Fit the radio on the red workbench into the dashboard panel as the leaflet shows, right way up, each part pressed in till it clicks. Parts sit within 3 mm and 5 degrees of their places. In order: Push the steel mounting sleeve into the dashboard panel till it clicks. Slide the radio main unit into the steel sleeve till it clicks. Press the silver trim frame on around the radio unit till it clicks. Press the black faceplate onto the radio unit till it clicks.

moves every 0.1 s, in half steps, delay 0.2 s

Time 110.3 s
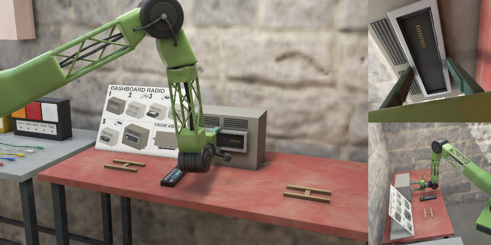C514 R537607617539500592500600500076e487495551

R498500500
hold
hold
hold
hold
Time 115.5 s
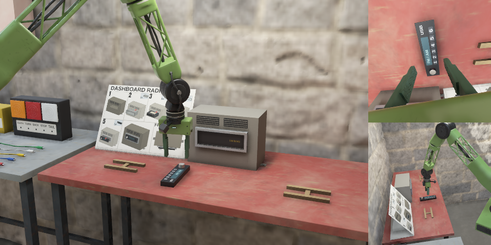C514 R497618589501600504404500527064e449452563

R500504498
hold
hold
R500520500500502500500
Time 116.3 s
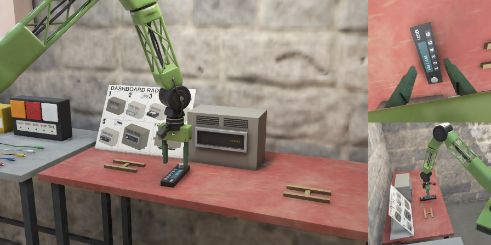C514 R497626588500600500405500532064e454458566

R500534500
R500528500
R500522500
R500510500
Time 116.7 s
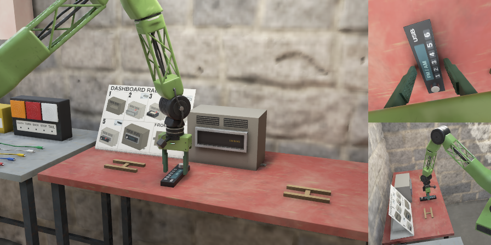C514 R497634588500600500405500532064e458463569

hold
R500500500500500500467
hold
hold
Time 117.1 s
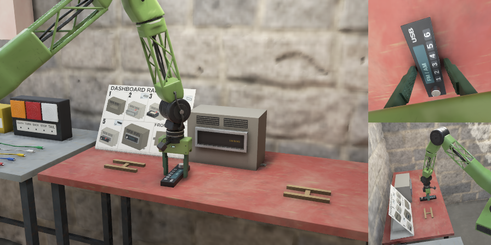C514 R497635588500600500405500532055e459464569

hold
hold
hold
hold
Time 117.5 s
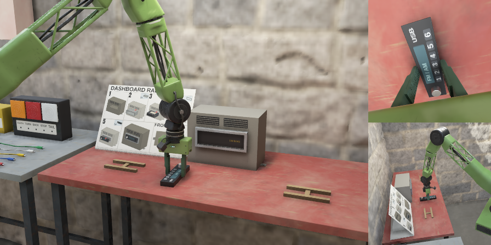C514 R497635588500600500405500532048e459464569

hold
hold
hold
R502500500
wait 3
R500494500502498500500
R500488502506494499500
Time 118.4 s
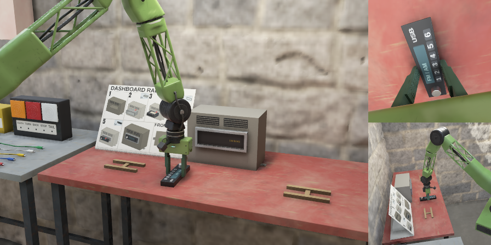C514 R497635588500600500405500532047e459464569

R500482504508490497500
R504480504510488497500
R505478507512488497500
R505478507514486497500
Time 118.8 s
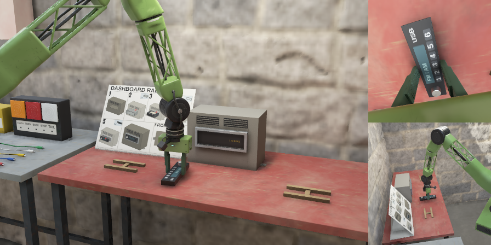C514 R497632589501600505404500527047e457461566

R507480511514484495500
R509482511514484495500
R509482511514484495500
R511482509515484493500
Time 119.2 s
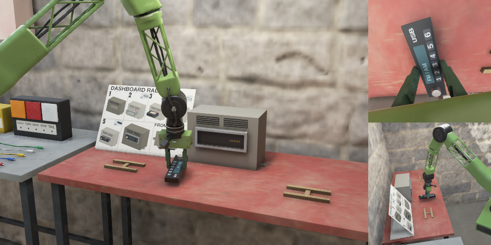C514 R498628591503599515401501517047e456458562

R513482511517484491500
R513482513517484491500
R513484513517484491500
R515484513517482491500
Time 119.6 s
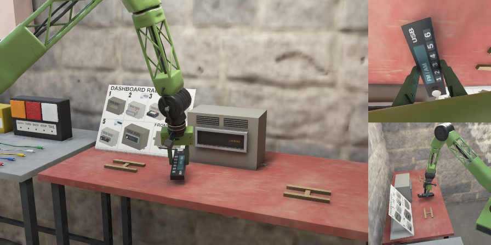C514 R501624593506596527400504505047e456456558

R519484514519480488500
R519484516521480486500
R519486516523480486500
R523484516524478482500
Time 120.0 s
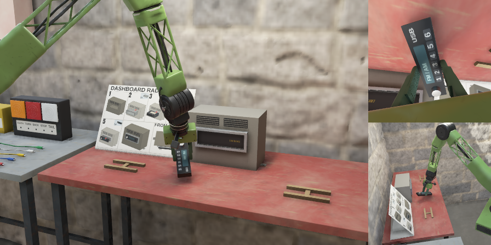C514 R504621596509591540401513492047e458456554

R527484516526478478500
R529482517528478474500
R535482517531476469500
R538480519534474461500
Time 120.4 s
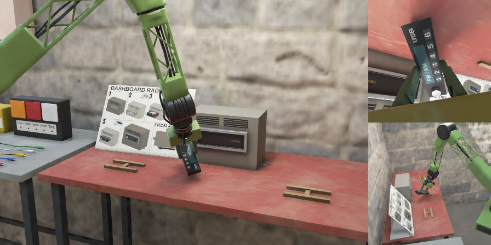C514 R510617601514579560407532479047e462459549

R543482518534476455500
R547482514534478451500
R547482510535482447500
R550484506533486441500
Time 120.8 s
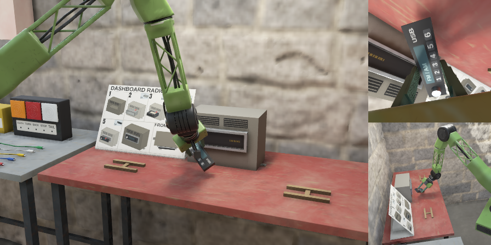C514 R518613604522559578424560475047e471467544

R550486506530492438500
R551488509526496438500
R547488514521498442500
R536490519519498449500
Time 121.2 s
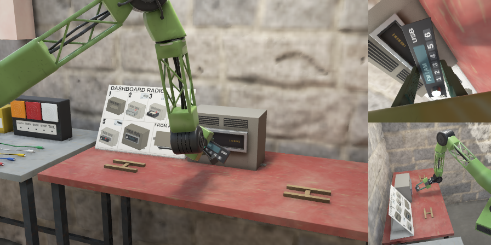C514 R529610606533528590460591487047e482482542

R524492524514498459500
R516496523511500469500
R509496517506500480500
R503498508503500492500
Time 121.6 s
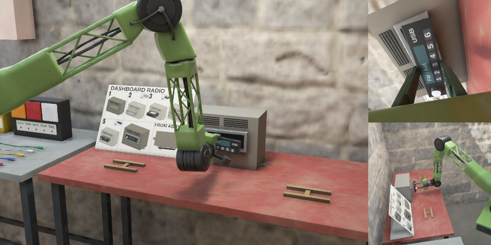C514 R537608610538505592494600498047e487493545

hold
hold
hold
R500500502
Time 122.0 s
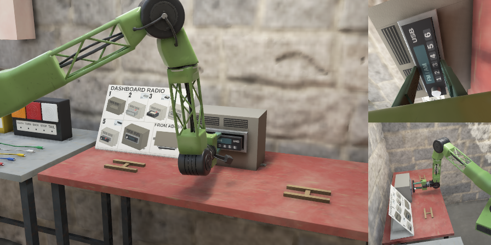C514 R538607611538500592500600500047e488495546

R501500506
R503500510
R505500510
R505500508
R503500508
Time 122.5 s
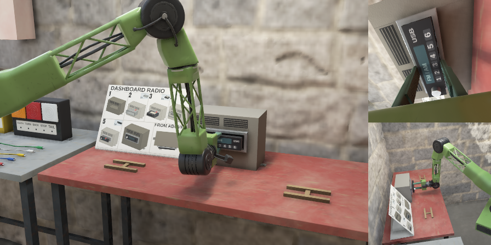C514 R538607613538500592500600500047e488495548

R503500508
R503500506
R500500500
hold
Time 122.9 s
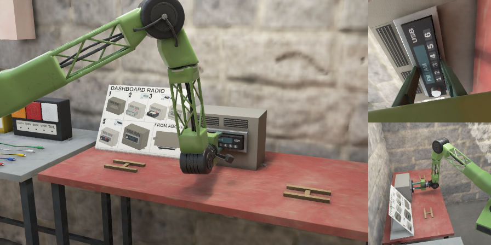C514 R539608615539500592500600500047e487495549

hold
hold
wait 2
R501500506
R503500512
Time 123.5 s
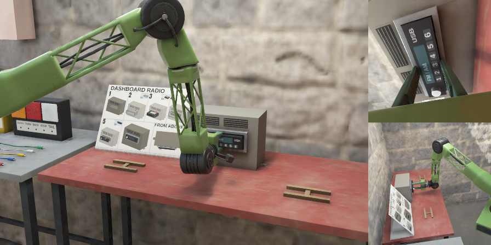C514 R539608614538500592500600500047e487495549

R505500512
R505502512
R505502512
hold
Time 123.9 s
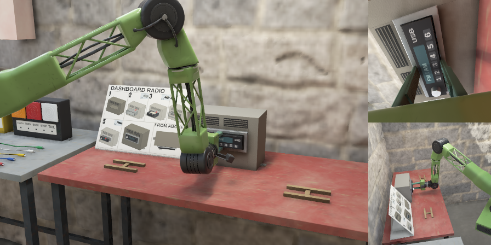C514 R539607615539500592500600500047e488495549

hold
R502502504
R498500498500500500500
R498500498
R496500498500500500515
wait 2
